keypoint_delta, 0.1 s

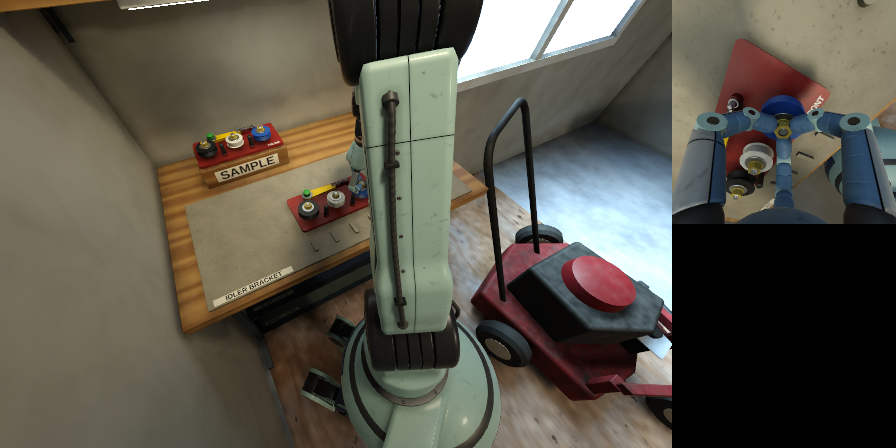R 75 518 525, 0 100 0, 46 0 -89, 16, tips 0 -17 131, 13 8 130, -14 8 130. Base. Camera 574, 0 80 60, 100 0 0

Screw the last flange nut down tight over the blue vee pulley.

R500500500515500489485500511t500502499i497498498m503498498 B500500500
